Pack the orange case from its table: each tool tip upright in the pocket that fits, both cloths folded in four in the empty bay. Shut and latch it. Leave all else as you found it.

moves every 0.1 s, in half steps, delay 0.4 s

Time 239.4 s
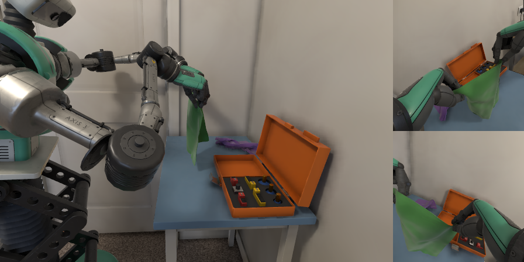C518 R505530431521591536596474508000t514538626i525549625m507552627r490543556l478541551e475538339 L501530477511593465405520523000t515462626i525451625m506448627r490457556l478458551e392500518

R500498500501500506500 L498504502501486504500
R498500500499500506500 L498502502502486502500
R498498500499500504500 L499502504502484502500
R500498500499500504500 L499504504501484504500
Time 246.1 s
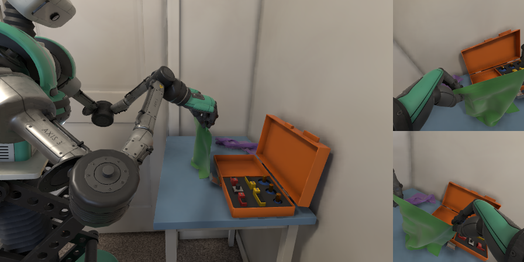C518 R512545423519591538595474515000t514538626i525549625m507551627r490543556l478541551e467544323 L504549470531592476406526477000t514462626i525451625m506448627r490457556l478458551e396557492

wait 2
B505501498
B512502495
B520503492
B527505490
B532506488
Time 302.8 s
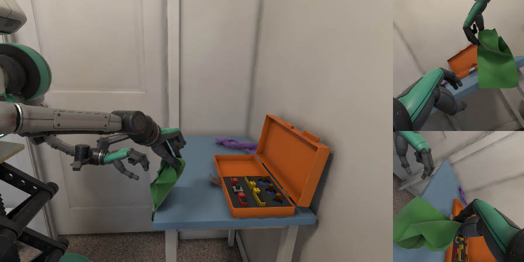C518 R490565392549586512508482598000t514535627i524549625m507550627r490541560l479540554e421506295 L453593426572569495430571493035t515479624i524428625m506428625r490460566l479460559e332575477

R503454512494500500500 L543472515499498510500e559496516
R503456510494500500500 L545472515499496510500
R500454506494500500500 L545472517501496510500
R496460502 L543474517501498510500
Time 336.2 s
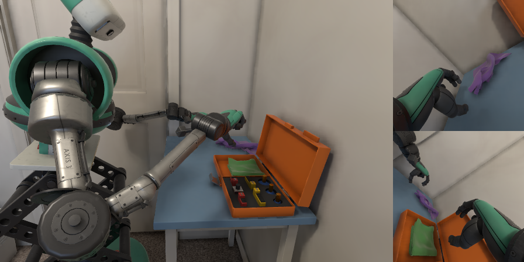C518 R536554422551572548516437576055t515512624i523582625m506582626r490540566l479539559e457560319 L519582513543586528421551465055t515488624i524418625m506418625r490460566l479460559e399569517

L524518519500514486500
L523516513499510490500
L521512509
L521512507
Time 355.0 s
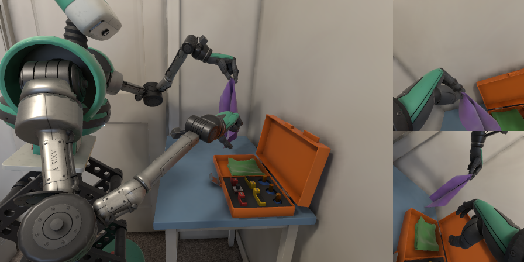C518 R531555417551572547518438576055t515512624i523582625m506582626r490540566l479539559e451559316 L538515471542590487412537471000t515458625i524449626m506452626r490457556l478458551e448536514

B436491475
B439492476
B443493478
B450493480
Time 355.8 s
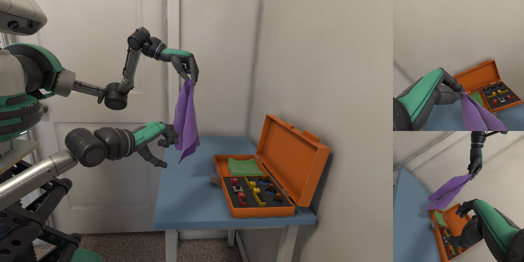C518 R482554380558571540528437573055t515512624i523582625m506582626r490540566l479539559e392559292 L496514432541589481409538483000t515458625i524449626m506452626r490457556l478458551e415536488

hold
hold
hold
hold
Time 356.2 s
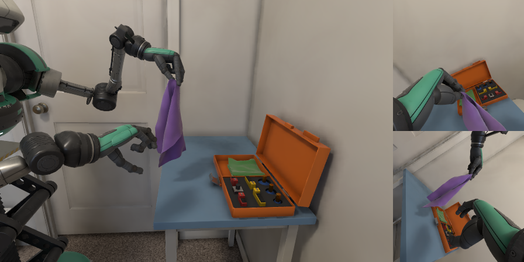C518 R471554373559571538530437572055t515512624i523582625m506582626r490540566l479539559e376559286 L487513425540589480409538486000t515458625i524449626m506452626r490457556l478458551e406536481

hold
hold
hold
L500500500
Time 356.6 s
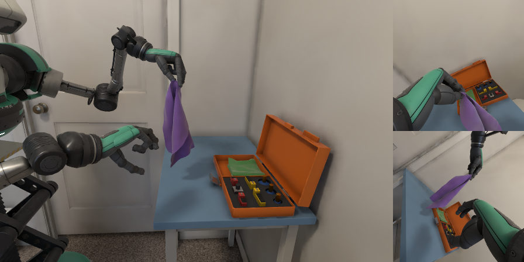C518 R472554373559572538530437572055t515512624i523582625m506582626r490540566l479539559e376559286 L488514425540589480409538486000t515458625i524449626m506452626r490457556l478458551e406536481

hold
hold
R498502500502500500500t500505500i500496500m500495500 L490502499
R496506500504502500500i500495500 L480508499500498500500
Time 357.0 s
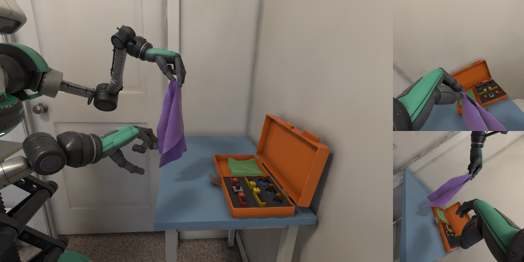C518 R472554373559572538530437572055t515512624i523582625m506582626r490540566l479539559e376559286 L488514425540589480408538486000t515458625i524449626m506452626r490457556l478458551e406536481

R494512500506504500500 L464512498
R492516500508504500500t500505500r500500499 L450516495500498500500
R490520501508504500500t500501500r500501500 L444522495500496500500
R488522501510506497500r500501500 L446528495
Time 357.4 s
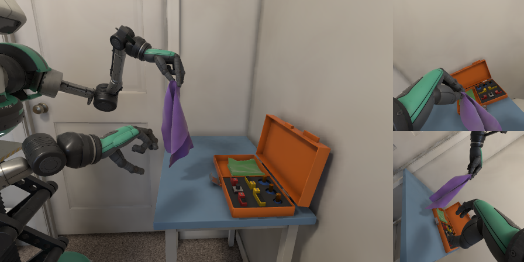C518 R472555373559571539530437571051t515514625i523580625m506579626r490540566l479539559e376559286 L487515425540589480409538485000t515458625i524449626m506452626r490457556l478458551e406537482

R488524501510506497500 L454534497
R490522501510504499500 L464540496500498502500
R490522501510504499500r500499500 L472546498
R490524499510506499500 L478550497
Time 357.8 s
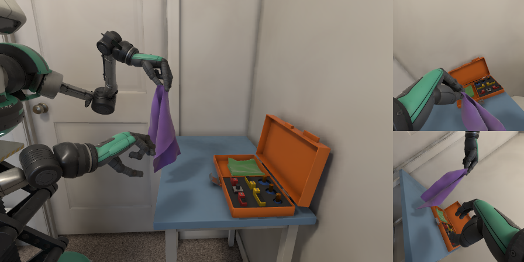C518 R470558373560569541532433566044t515518625i523577625m506577626r490540566l479539559e371562287 L476519424541589481409538483000t515458625i524449626m506452626r490457556l478458551e402541484

R490524501510506499500 L484554497
R490522501510506499500e482496495 L490554499e469520518
R488524501512506499500e485490489 L496554500
R490524499512506497500e489488487 L500554500
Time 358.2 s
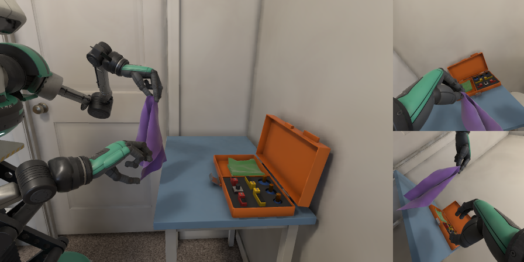C518 R468563373563565544534427560045t515517625i523577625m506577626r490540566l479539559e365564289 L469528423541589481409538482000t515458625i524449626m506452626r490457556l478458551e396547487

R490524501510504497500 L502552500
R490522501510504499500 L506550502
R490522501510506499500 L516540503
R490524501508506500500 L526530504
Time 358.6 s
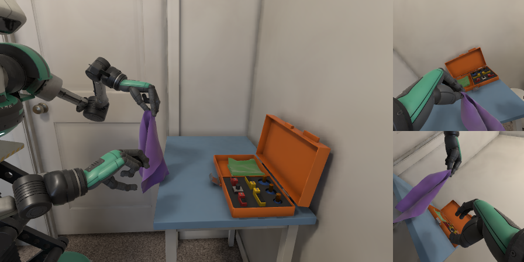C518 R466568374565560546536422552045t515517625i523577625m506577626r490540566l479539559e360564288 L467540423541590481409538483000t515458625i524449626m506452626r490457556l478458551e390551490

R490524503506504500500 L538516504
R490524505506502498500 L544508505
R490522505506502498500 L548504505
R490522505506502498500 L548506505
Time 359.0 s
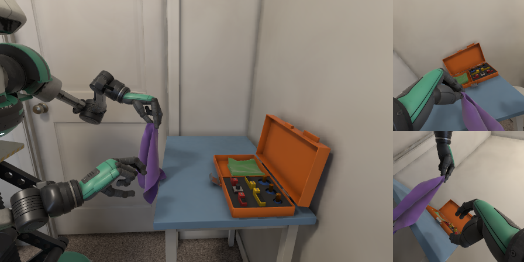C518 R464573374568556548537418545045t515517625i523577625m506577626r490540566l479539559e360560284 L469549423540590481409537483000t515458625i524449626m506452626r490457556l478458551e385555491

R488522507506502500500 L546508505
R488522507506502500500 L545510507
R490524507 L543516507e512494493
R490522507504500498500 L542520505e510494493
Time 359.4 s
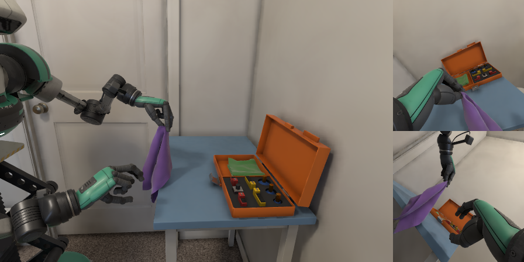C518 R462578375569553548536416540045t515517625i523577625m506577626r490540566l479539559e362558282 L479552425540590482409537483000t515458625i524449626m506452626r490457556l478458551e387555489

R490522505506502498500 L543522507
R490522505506502498500 L541524508
R490522507506502498500 L541526508
R490520507506502498500 L540526506
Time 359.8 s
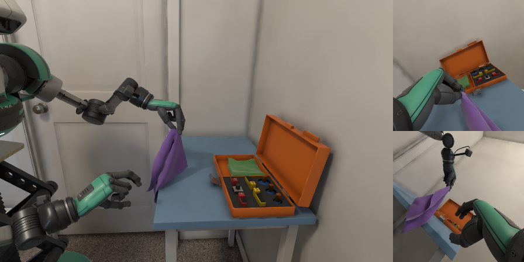C518 R460583376570551550536414537045t515517625i523577625m506577626r490540566l479539559e362558283 L489555426540590481409537483000t515458625i524449626m506452626r490457556l478458551e391554487

R490522505504502498500 L536528506
R490522505504502498500 L530528506
R490522505506502500500 L522532507502500502500
R490522507506502500500 L516538505504498502500
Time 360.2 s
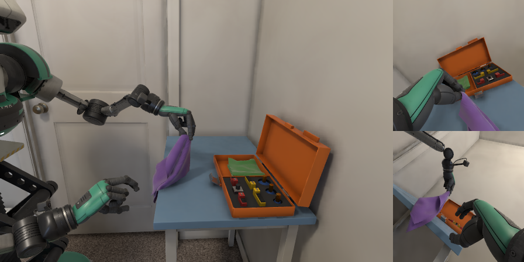C518 R458588377572547551535412532045t515517625i523577625m506577626r490540566l479539559e363559284 L498560428540590482409537483000t515458625i524449626m506452626r490457556l478458551e393554484

R490522507504502498500 L514540503502498502500
R490522507504502498500 L512542503502498504500
R490522505506502498500 L510540503
R492518504 L508538504504498502500
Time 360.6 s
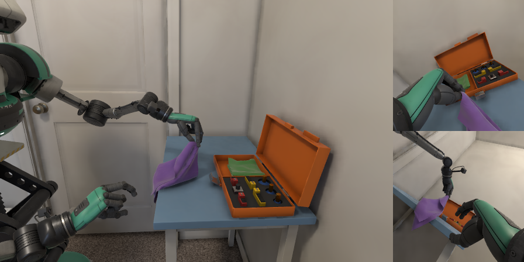C518 R456592378573544551534410528045t515517625i523577625m506577626r490540566l479539559e363561286 L504567429539590482408536483000t515458625i524449626m506452626r490457556l478458551e395554481

R492512504502500500500 L506528502
R496508502502500500500 L504516502
R498504500 L502508502
hold
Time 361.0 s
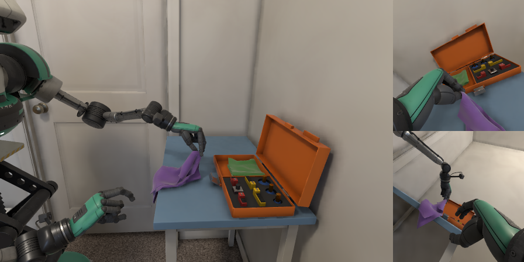C518 R454597380575541552533409524045t515517625i523577625m506577626r490540566l479539559e363564289 L507576430538591484408535483000t515458625i524449626m506452626r490457556l478458551e395556478

hold
hold
R500502508502498500500
R503504518502496498500
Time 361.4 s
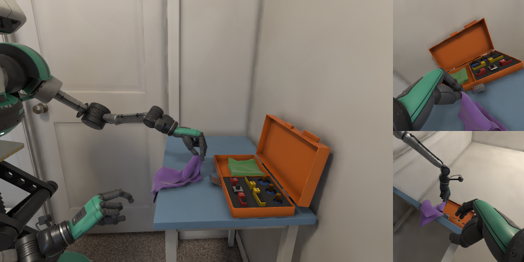C518 R453599380575540552533409523045t515517625i523577625m506577626r490540566l479539559e363565290 L507580430537592486408535483000t515458625i524449626m506452626r490457556l478458551e395556477

R508506530502494496500
R513508541504490496500
R513512547506488494500
R513514549506488494500e548516531
R513514551506488494500e556510531 Le504494504
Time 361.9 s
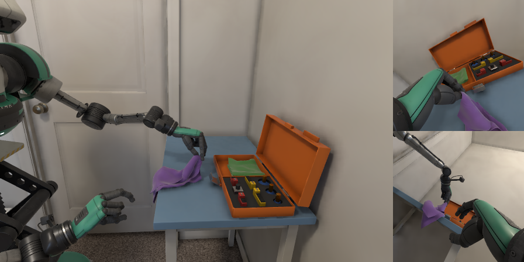C518 R454599383574539554532408523045t515517625i523577625m506577626r490540566l479539559e364566291 L507580430537592486408535482000t515458625i524449626m506452626r490457556l478458551e395557477

R515512551506488496500e556506533
R513512549504488496500e554504535
R511512545504488496500e548504533 L500500500500500502500
R510508533504490496500e538502528
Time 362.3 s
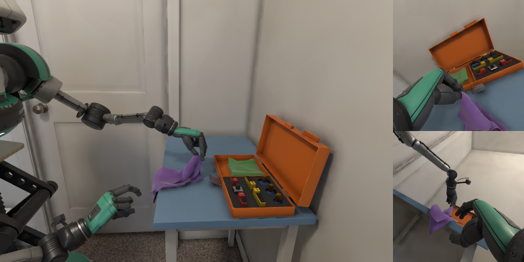C518 R457602393571534562525406522045t515517625i523577625m506577626r490540566l479539559e372570297 L507580430537592486408535482000t515458625i524449626m506452626r490457556l478458551e395557477

R507504522502494498500e525500519
R503502510e512498507
hold
hold
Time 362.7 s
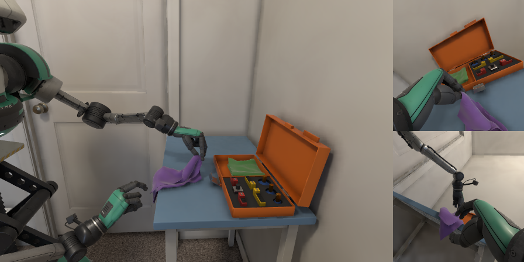C518 R459604404567528569520404520045t515517625i523577625m506577626r490540566l479539559e383571305 L508580430537592486408534482000t515458625i524449626m506452626r490457556l478458551e395556478

hold
hold
R500498500t500497500i500502500m500503500
R502496502t500492500i500508500m500508500
R504494504t500490500i500509500m500510500
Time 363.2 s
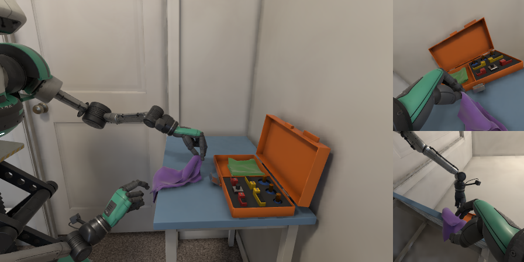C518 R460605406566528570519404520045t515517625i523577625m506577626r490540566l479539559e387571307 L508580430537592486408534482000t515458625i524449626m506452626r490457556l478458551e395556478

R504494506
R502494506
R502492506t500499500
R504492506
R504494504
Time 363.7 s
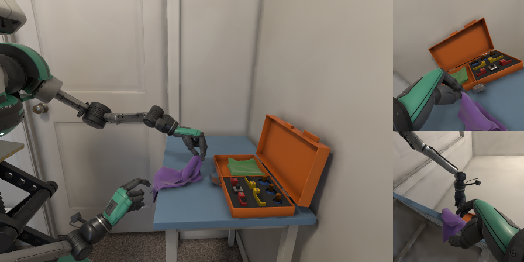C518 R460604406566528570519404520061t515509625i523585626m506585626r490540566l479539559e387571307 L508580430537592486408534482000t515458625i524449626m506452626r490457556l478458551e395556478

R504494504
R502492506
R502492506
R504494506
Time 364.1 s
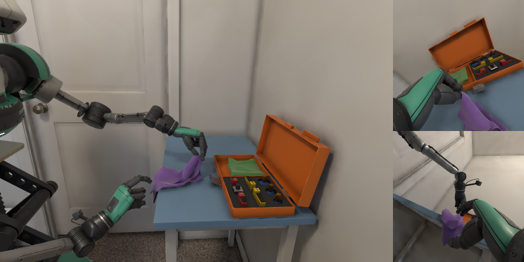C518 R461603408566528570519404520065t515507625i523586625m506587625r490540566l479539559e387571308 L508580430537592486408534482000t515458625i524449626m506452626r490457556l478458551e395556478

R509496509
R511496513
R513498517
R513498517
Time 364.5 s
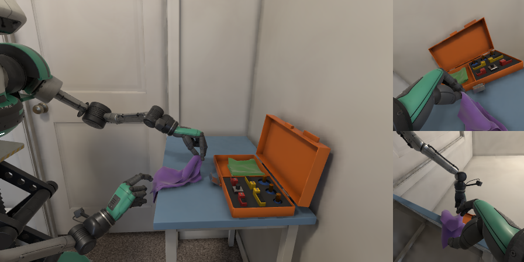C518 R462601409566528570519404520065t515507625i523586625m506587625r490540566l479539559e388571308 L508580430537592486408534482000t515458625i524449626m506452626r490457556l478458551e395556478

R513498517
R513498517
R513498515
R513498515
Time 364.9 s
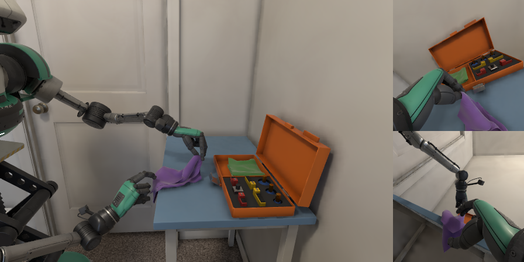C518 R465601412566528570519404520065t515507625i523586625m506587625r490540566l479539559e390571310 L508580430537592486408534482000t515458625i524449626m506452626r490457556l478458551e395556478

R509494509
R504488506
R502486502
R500486500
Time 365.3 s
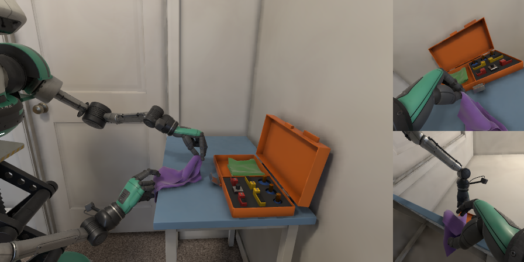C518 R468601415566528570519404520065t515507625i523586625m506587625r490540566l479539559e392572314 L508580430537592486408534482000t515458625i524449626m506452626r490457556l478458551e395556478

R498486498
R496484498
R496484498
R496484498
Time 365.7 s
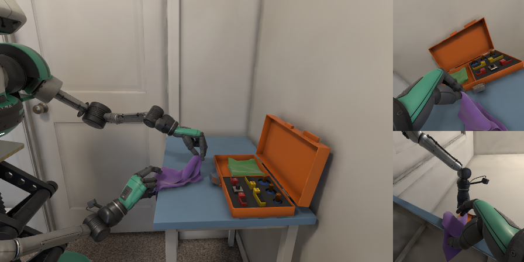C518 R469598416566528570519404520065t515507625i523586625m506587625r490540566l479539559e393572315 L508580430537592486408534482000t515458625i524449626m506452626r490457556l478458551e395556478

R498486498
R498490500
hold
hold
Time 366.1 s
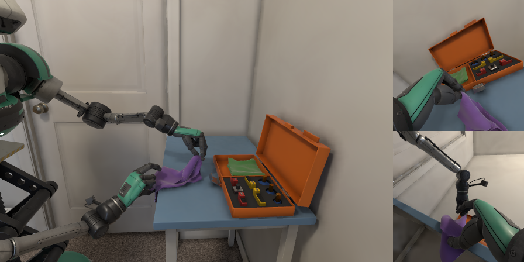C518 R468595416566528570519404520065t515507625i523586625m506587625r490540566l479539559e392571313 L508580430537592486408534482000t515458625i524449626m506452626r490457556l478458551e395556478

hold
Rt500505500i500495500m500495500
hold
Rm500495500
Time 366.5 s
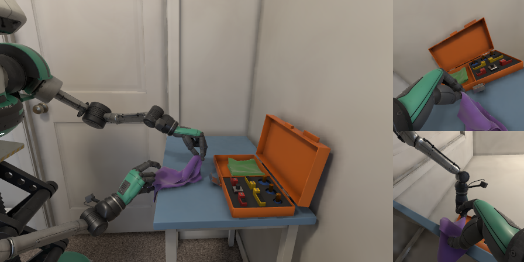C518 R468594416566528570519404520065t515507625i523586625m506587625r490540566l479539559e392571312 L508580430537592486408534482000t515458625i524449626m506452626r490457556l478458551e395556478

R500500498t500504500i500495500m500495500
Rt500504500i500495500m500495500
Rt500504500i500495500m500495500
Rt500504500i500495500m500495500
Rt500504500i500495500m500494500
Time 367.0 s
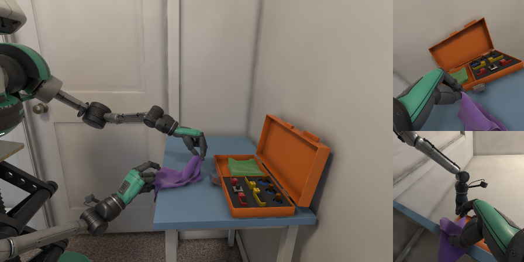C518 R468594416566528570519404520055t515511625i523581626m506582626r490540566l479539559e392571312 L508580430537592486408534482000t515458625i524449626m506452626r490457556l478458551e395556478

Rt500504500i500495500m500494500
Rt500504500i500495500m500494500
Rt500505500i500495500m500494500
Rt500505500i500495500m500494500
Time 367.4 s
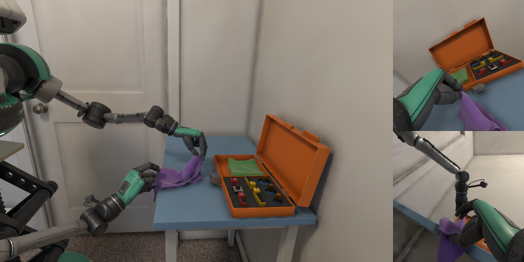C518 R468594416566528570519404520044t515516625i523575626m506575626r490540566l479539559e392571312 L508580430537592486408534482000t515458625i524449626m506452626r490457556l478458551e395556478

Rt500505500i500495500m500494500
Rt500505500i500494500m500494500
Rt500505500i500494500m500494500
Rt500505500i500494500m500494500
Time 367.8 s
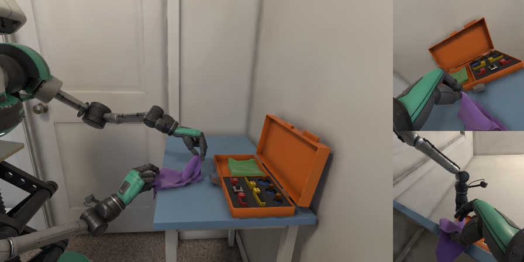C518 R468594416566528570519404520032t515521625i523569626m506568626r490540566l479539559e392571312 L508580430537592486408534482000t515458625i524449626m506452626r490457556l478458551e395556478

Rt500506500i500494500m500494500
Rt500506500i500494500m500494500
Rt500506500i500494500m500494500
Rt500506500i500494500m500494500
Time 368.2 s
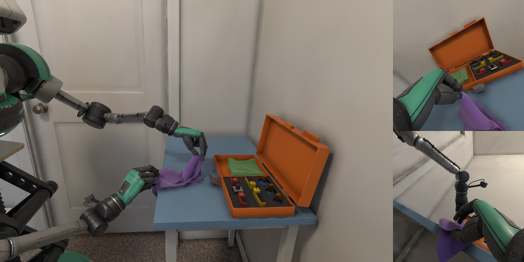C518 R468594416566528570519404520019t515527625i523562626m506560626r490540566l479539559e392571312 L508580430537592486408534482000t515458625i524449626m506452626r490457556l478458551e395556478

Rt500506499i500494499m500494499
Rt500506500i500493499m500494500
Rt500506500
Rm500497499
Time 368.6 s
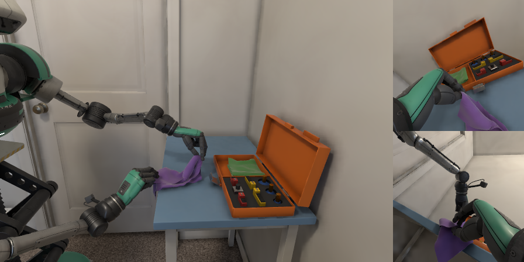C518 R468594416566528570519404520005t515534625i524555626m506553626r490540566l479539559e392571312 L508580430537592486408534482000t515458625i524449626m506452626r490457556l478458551e395556478

Rt500506498i499498499m500496498
Rt500511497i498496499m499494497r500501499l500500499
Rt501515495i498494498m499492496r500500497l501500497
hold
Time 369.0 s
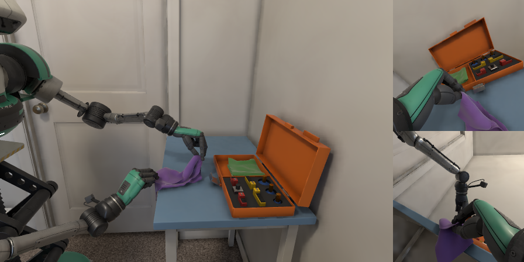C518 R468594416566528570519404520000t515536626i525550626m507549627r490540566l479539559e392571312 L508580430537592486408534482000t515458625i524449626m506452626r490457556l478458551e395556478

R498500500r500500497
R498502500r500500497l501500497
R498502498
R498502498t501515495r500500497
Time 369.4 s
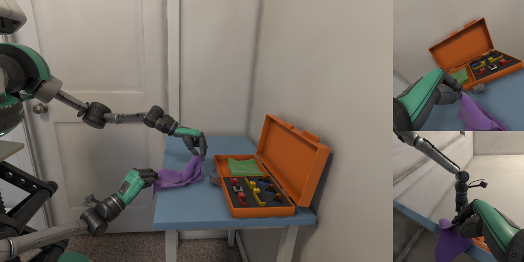C518 R468594416566528570519404520000t515537626i524549625m507549627r490540564l479539558e392571312 L508580430537592486408534482000t515458625i524449626m506452626r490457556l478458551e395556478

R498502498r500500497l500500498
R498504498
Rr500501498l500501498
R500502496r500501498
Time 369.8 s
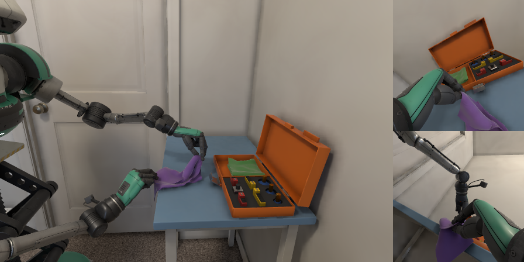C518 R467594416566528570519404520000t515537626i524549625m508549627r490540561l479539555e392571312 L508580430537592486408534482000t515458625i524449626m506452626r490457556l478458551e395556478

R500502496
R498504498r499501499l500501499
R498502498
R498502498r500501499
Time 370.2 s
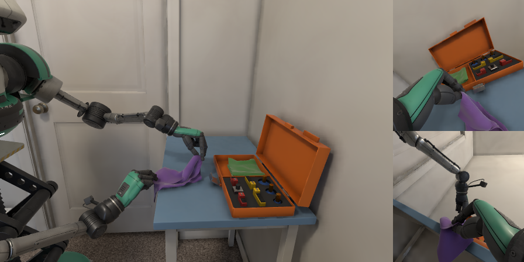C518 R467595415566528570519404520000t515537626i524549625m508549627r490540558l479540552e391571312 L508580430537592486408534482000t515458625i524449626m506452626r490457556l478458551e395556478

R498502498r500502499l500501499
R498504498
hold
R498502498
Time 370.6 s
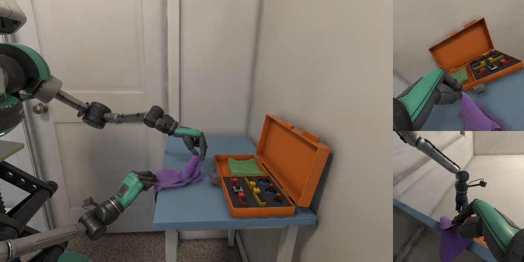C518 R467596415566528570519404520000t515537626i524549625m508549627r490541557l479541551e391571311 L508580430537592486408534482000t515458625i524449626m506452626r490457556l478458551e395556478

R498502498
hold
hold
R500500500
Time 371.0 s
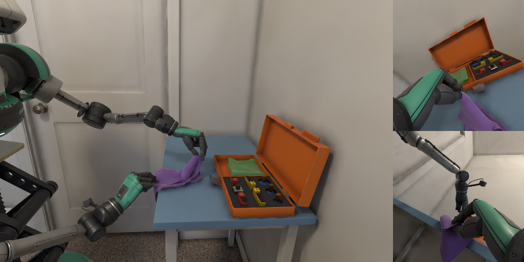C518 R467596414566528570519404520000t515537626i524549625m508549627r490543556l478542551e391571311 L508580430537592486408534482000t515458625i524449626m506452626r490457556l478458551e395556478

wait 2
R500494500
R500488500
R500478502498502502500
R502472502496502502500
R502466502496502502500e487500489
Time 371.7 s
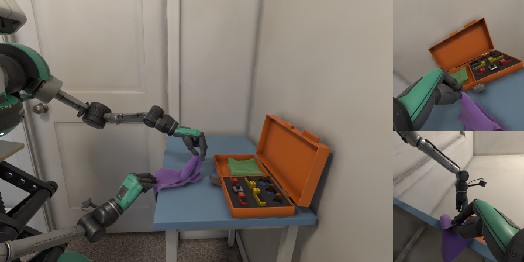C518 R466597414566528570519404520000t515537626i524549625m508549627r490543556l478542551e391571311 L508580430537592486408534482000t515458625i524449626m506452626r490457556l478458551e395556478

R502464502496502504500
R500464504496502504500
R500466504496502502500
R500476502498502502500
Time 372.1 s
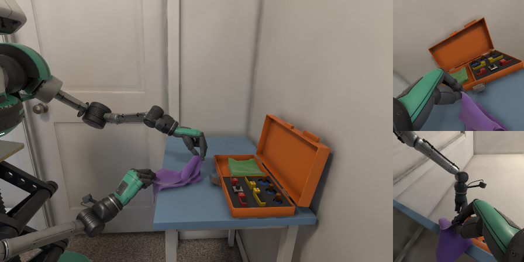C518 R467593414566529569520404521000t515537626i524549625m508549627r490543556l478542551e390570309 L508580430537592486408534482000t515458625i524449626m506452626r490457556l478458551e395556478

R502486500
R502492500500502500500
R500496500
hold
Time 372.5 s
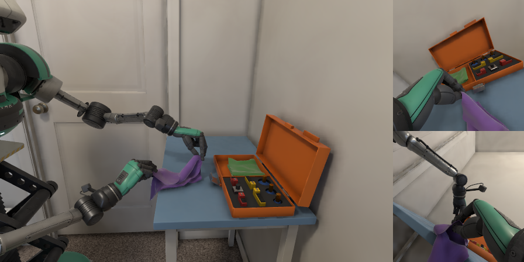C518 R467586415566533567523406524000t515537626i524549625m508549627r490543556l478542551e388570307 L508580430537592486408534482000t515458625i524449626m506452626r490457556l478458551e395556478

hold
hold
hold
hold
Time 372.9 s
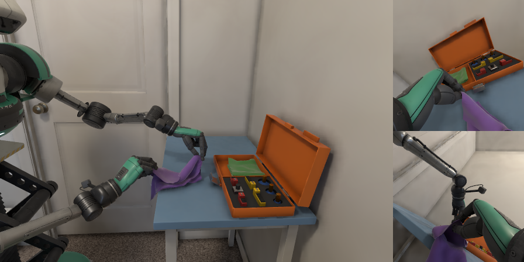C518 R467584415567534566524406524000t515537626i524549625m508549627r490543556l478542551e387571307 L508580430537592486408534482000t515458625i524449626m506452626r490457556l478458551e395556478

hold
hold
Lt501486496m499506497
Lt500497499i500497500m500496499r500501502l500501501
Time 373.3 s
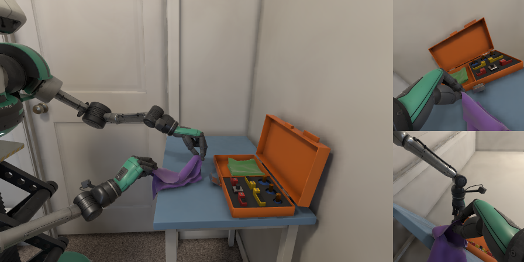C518 R467584415567534566524406524000t515537626i524549625m508549627r490543556l478542551e387571307 L508580430537592486408534482000t515458625i524449626m506452626r490457556l478458551e395556478

L498500500t500516500i501483501m501482500r500502506l501502505
Lt499529499i501476500m501474499r500501506l501502505
Lt500529498i500479499m500479499r500501504
Lt500517498i499485498m499484499r500500502l500500502
Li499493499r500500502l500500502
Lt500501500
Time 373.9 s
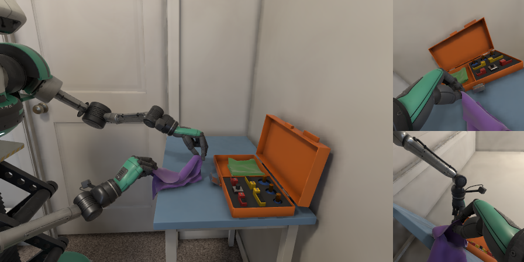C518 R467584415567534566524406524000t515537626i524549625m508549627r490543556l478542551e387571307 L507580430537592486408534482000t515459625i524445626m507447626r490458558l478459552e395556478

Lr500500502l500500502
Lr500500502
hold
L500500500r500501501
